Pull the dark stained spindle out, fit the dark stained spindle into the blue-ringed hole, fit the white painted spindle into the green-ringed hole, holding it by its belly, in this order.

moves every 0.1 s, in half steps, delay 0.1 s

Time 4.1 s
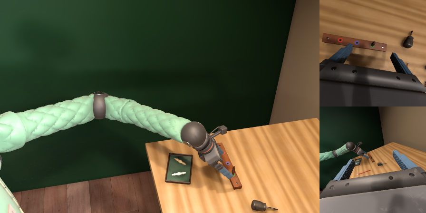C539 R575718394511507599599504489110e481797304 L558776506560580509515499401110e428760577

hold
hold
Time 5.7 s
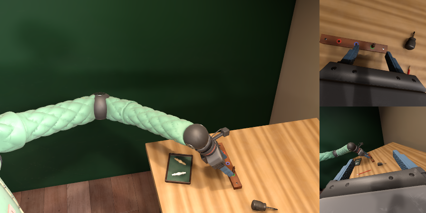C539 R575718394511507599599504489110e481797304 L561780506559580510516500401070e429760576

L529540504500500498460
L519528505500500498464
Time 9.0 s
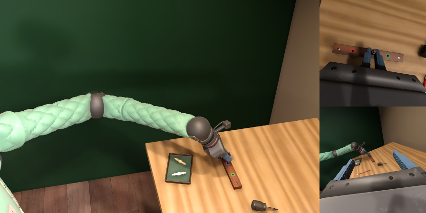C539 R575718394511507599599504489110e481797304 L564784521560580510516500401012e424761580

L498498500
hold
hold
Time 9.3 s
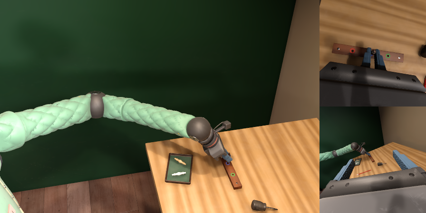C539 R575718394511507599599504489110e481797304 L564784521560580510516500401012e424761580

L498500502496500501500
L498502502494500501500
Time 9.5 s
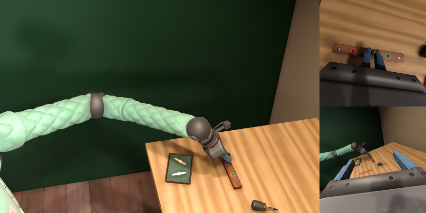C539 R575718394511507599599504489110e481797304 L564784521560580510516500401012e424761580

L496504503
L496504501498500498500
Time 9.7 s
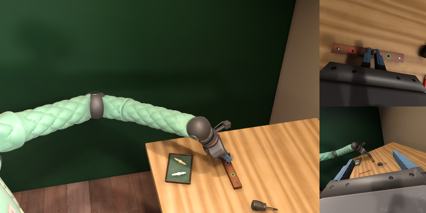C539 R575718394511507599599504489110e481797304 L564785522559580508516498401012e424762580

L498504500
L498504500
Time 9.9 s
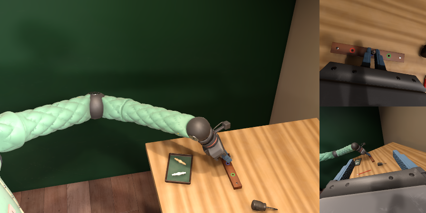C539 R575718394511507599599504489110e481797304 L564785522560580507516497401012e423762580

hold
hold
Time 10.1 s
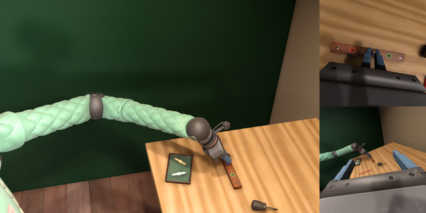C539 R575718394511507599599504489110e481797304 L564786522560580507516497401012e423763580

hold
L498504500
L498508500
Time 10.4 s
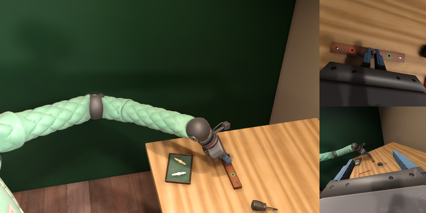C539 R575718394511507599599504489110e481797304 L564786522560580507516497401012e423763580

L498512500
L498512500
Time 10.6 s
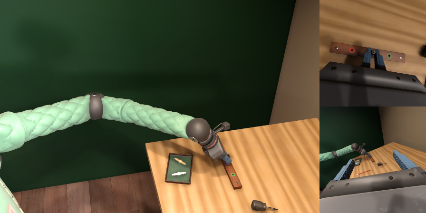C539 R575718394511507599599504489110e481797304 L564786522560580507516497401012e423763580

L498512500
hold
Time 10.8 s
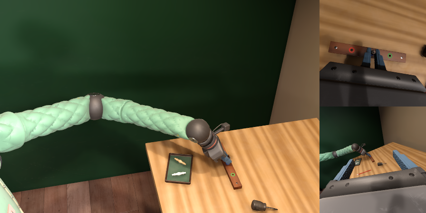C539 R575718394511507599599504489110e481797304 L564787522560580507516497401012e423764580

L498506500
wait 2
L498502500
L498498500
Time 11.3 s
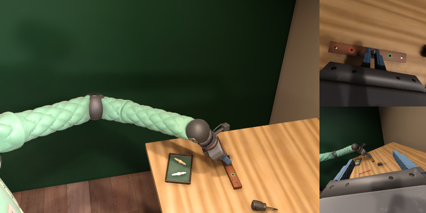C539 R575718394511507599599504489110e481797304 L564787522560579507516497401012e423764580

L498496500
hold
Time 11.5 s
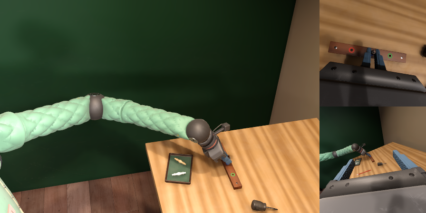C539 R575718394511507599599504489110e481797304 L564787522560580507516497401012e423764580

hold
L498496500500500500516
hold
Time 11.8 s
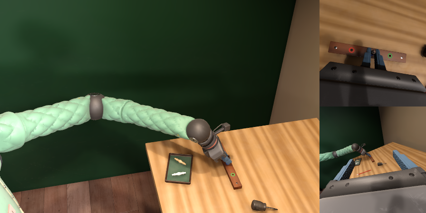C539 R575718394511507599599504489110e481797304 L564787522560580507516497401012e423764580

hold
hold
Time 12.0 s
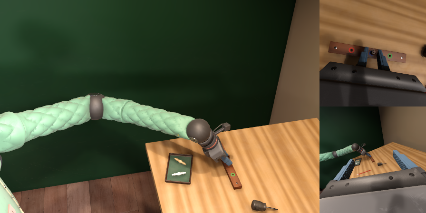C539 R575718394511507599599504489110e481797304 L564787522559580507516497401028e423764580

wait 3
L494494501
L490488500
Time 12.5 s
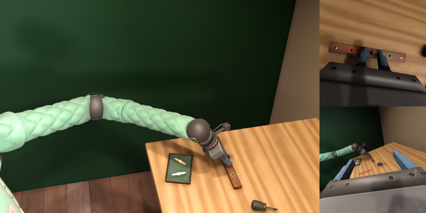C539 R575718394511507599599504489110e481797304 L564787522559580507516497401028e423764580

L482474499
L471466496e497486509
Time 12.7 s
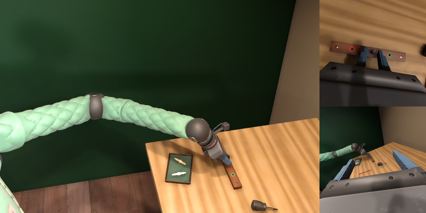C539 R575718394511507599599504489110e481797304 L563787522559580507516497401028e423763580

L458466492
L444474490500498500500
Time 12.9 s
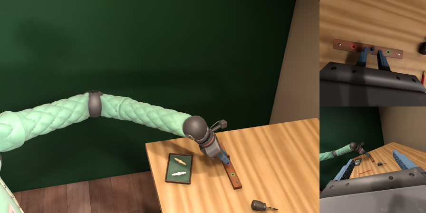C539 R575718394511507599599504489110e481797304 L560782521560580507516497401028e421762582

L423486483502498500500
L407494475502498498500
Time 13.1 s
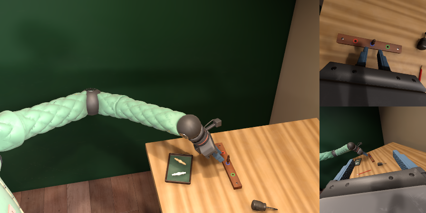C539 R575718394511507599599504489110e481797304 L553780520560580508517498401028e419761584

L395498473502496498500
L391498474502496500500
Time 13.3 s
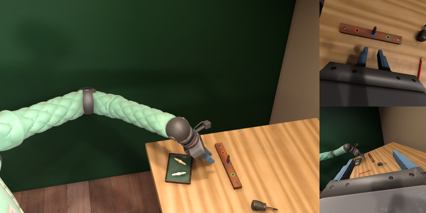C539 R575718394511507599599504489110e481797304 L543780517561579509518498402028e414762587

L389502472502496500500e455508523
L395506473502496500500
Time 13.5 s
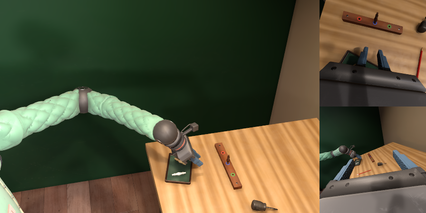C539 R575718394511507599599504489110e481797304 L531780514561579511519499402028e408763590

L412512477
L433518482500498502500
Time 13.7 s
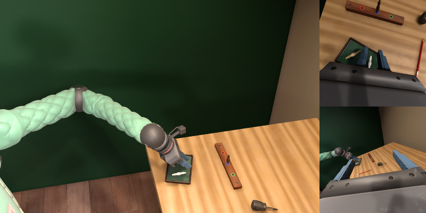C539 R575718394511507599599504489110e481797304 L521781511561578512520500402028e403763593

L460514490
L481508495
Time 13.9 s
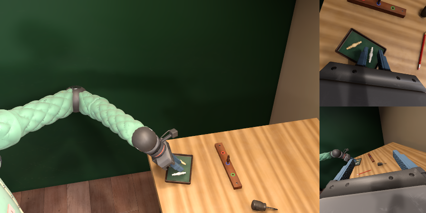C539 R575718394511507599599504489110e481797304 L514783509560579513521500402028e400765594

L492502499500500500500
hold
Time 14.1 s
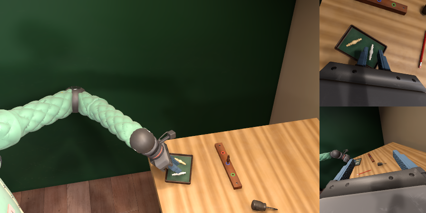C539 R575718394511507599599504489110e481797304 L513784509560579513521500402028e399766594

hold
hold
L500502502
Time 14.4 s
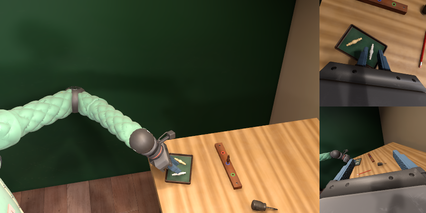C539 R575718394511507599599504489110e481797304 L513784509560579513521500402028e399766594

L503512504
L507526503
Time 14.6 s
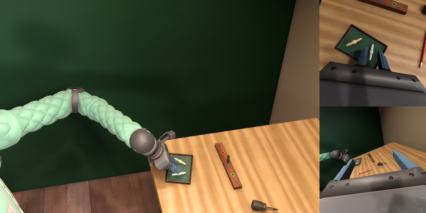C539 R575718394511507599599504489110e481797304 L513784509560579513521500402028e399766594

L509534503
L509530503
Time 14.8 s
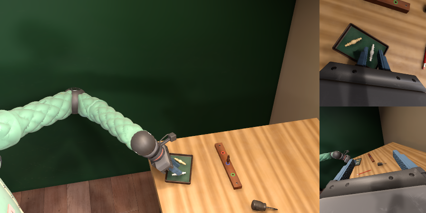C539 R575718394511507599599504489110e481797304 L515788509560579513521500402028e398767594

L505518503
hold
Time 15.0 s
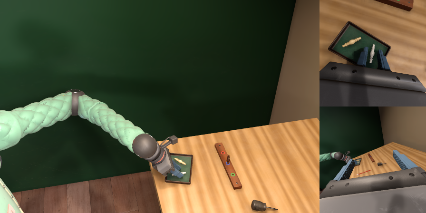C539 R575718394511507599599504489110e481797304 L516791509560579513521500402028e398769593

hold
hold
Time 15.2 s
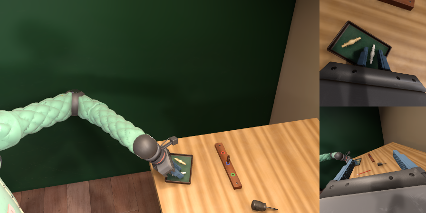C539 R575718394511507599599504489110e481797304 L516792509560579513521500402028e398769593

L498498500500500500472
hold
hold
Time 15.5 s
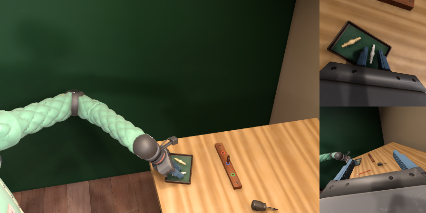C539 R575718394511507599599504489110e481797304 L516792509560579513521500402028e398769593

hold
L496496501
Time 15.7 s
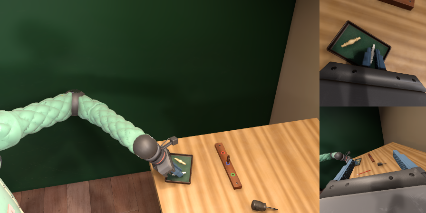C539 R575718394511507599599504489110e481797304 L516792509560579513521500402012e398769593

L496492501
L498482500e508490501
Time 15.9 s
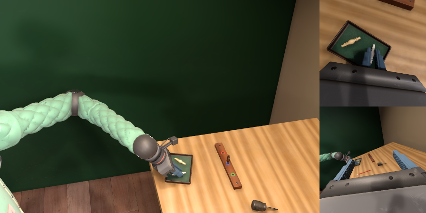C539 R575718394511507599599504489110e481797304 L516792509560579513521500402012e398769593

L500470500502502500500
L506458499508510501500
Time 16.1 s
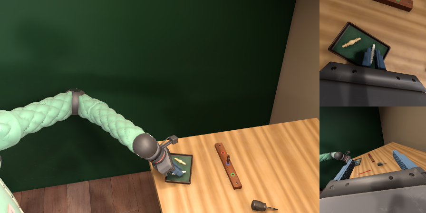C539 R575718394511507599599504489110e481797304 L516790509560579513521500402012e398768594

L514448498518524501500
L526448498531540503500
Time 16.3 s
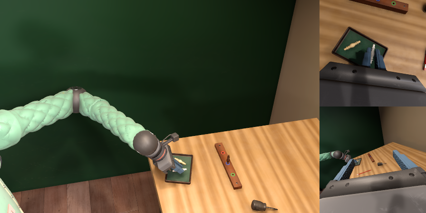C539 R575718394511507599599504489110e481797304 L517785509561578513516504401012e400766594

L538458496543556504500
L546472495553566504500
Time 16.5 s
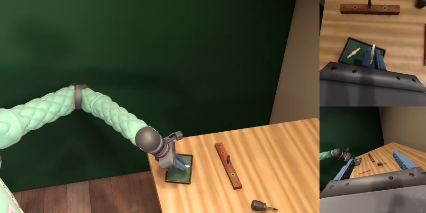C539 R575718394511507599599504489110e481797304 L519781509561578513504513401012e403761594

L548484495557570504500e536442497
L548494495559570503500e534444495
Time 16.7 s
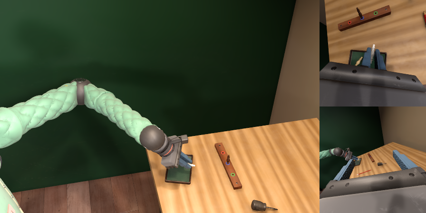C539 R575718394511507599599504489110e481797304 L525778508564576513475537410012e406755594

L546496495559568503500e531452493
L546498495561568503500e535452489
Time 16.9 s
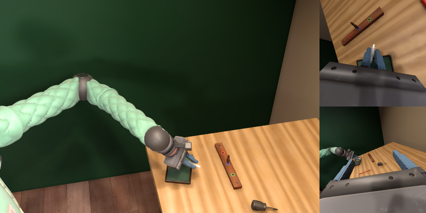C539 R575718394511507599599504489110e481797304 L531778508566574513454554429012e410748594

L544500495561568505500e533450489
L546498497561568505500e532450487
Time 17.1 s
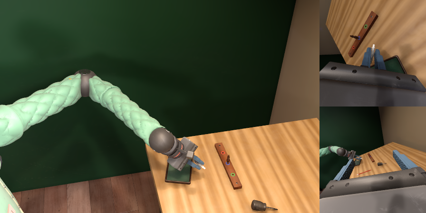C539 R575718394511507599599504489110e481797304 L536778507568572513439566456012e413743593

L546498497561566505500e534448485
L544500497563566505500
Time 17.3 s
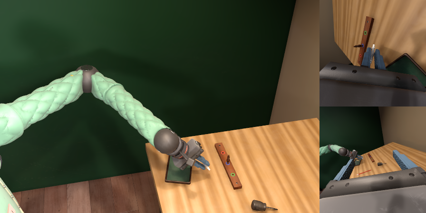C539 R575718394511507599599504489110e481797304 L541779507570571512430571488012e416737592

L544500499563562503500
L545498501565562502500
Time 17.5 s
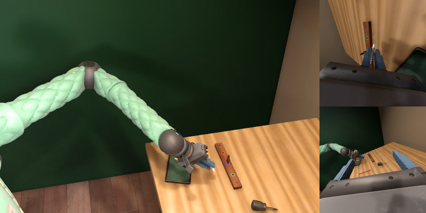C539 R575718394511507599599504489110e481797304 L546779506571569512430569521012e419731591

L544498499567562502500
L545498501567562504500e540440470
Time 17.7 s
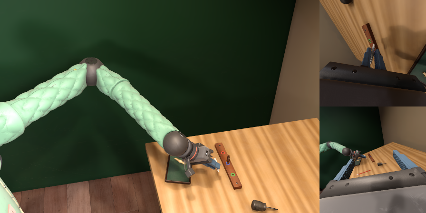C539 R575718394511507599599504489110e481797304 L551779506574567512438559552012e422725589

L545500501567560504500e540438468
L545500503567558502500e541442464
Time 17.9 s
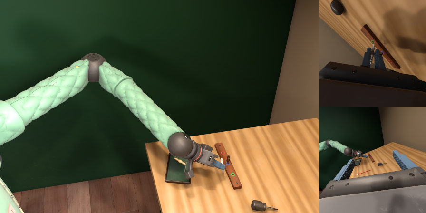C539 R575718394511507599599504489110e481797304 L556779506575565511452542577012e425719587

L543508502561554503500
L533510503549542503500
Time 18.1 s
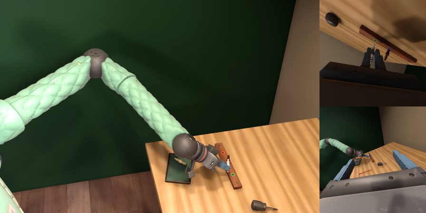C539 R575718394511507599599504489110e481797304 L561780506577563511470521593012e428712584

L520514501533528501500
L509514503518514499500
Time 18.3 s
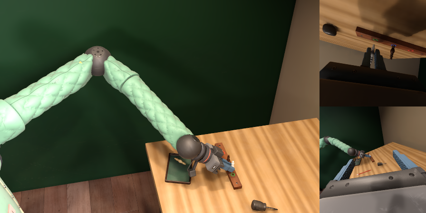C539 R575718394511507599599504489110e481797304 L564781507578562510481508598012e431707581

L502508502
hold
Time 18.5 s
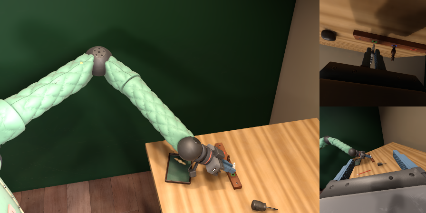C539 R575718394511507599599504489110e481797304 L566784507578561510487500599012e432707580

L498498500500500500500
hold
hold
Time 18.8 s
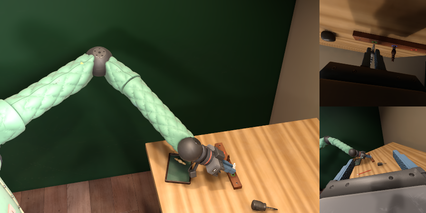C539 R575718394511507599599504489110e481797304 L566784507578561510487500599012e433707580

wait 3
L496498503
hold
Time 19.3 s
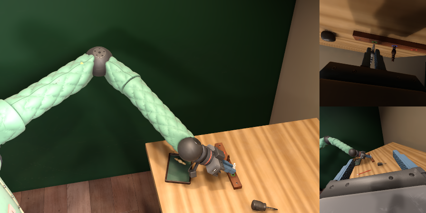C539 R575718394511507599599504489110e481797304 L566784507578561510487500599012e433707580

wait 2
L498500500
L498504498
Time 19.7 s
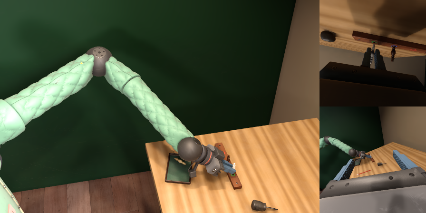C539 R575718394511507599599504489110e481797304 L566784507578561510487500599012e432707580

L498506498
L496504501
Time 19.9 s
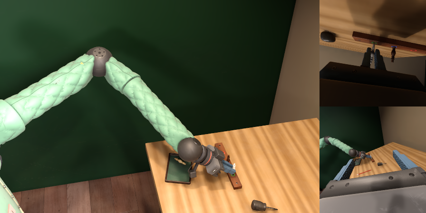C539 R575718394511507599599504489110e481797304 L566785507578561510487500599012e433707580

L496504503
L496504503
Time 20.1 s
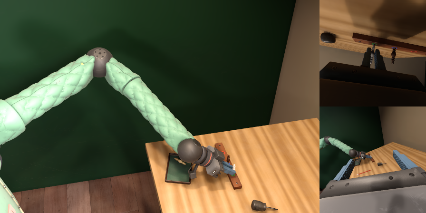C539 R575718394511507599599504489110e481797304 L566786507578561510487500599012e433708580

hold
L498502500
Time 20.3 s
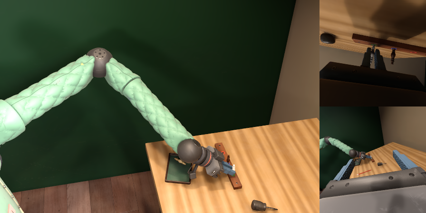C539 R575718394511507599599504489110e481797304 L566786507579561510487500599012e433708580

L498500500500500502500
hold
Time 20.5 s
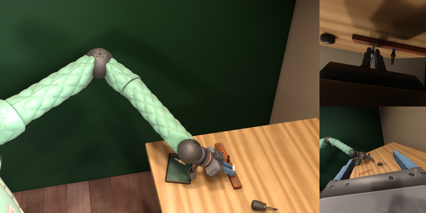C539 R575718394511507599599504489110e481797304 L566786507579561510487500599012e433709580

hold
L498502502
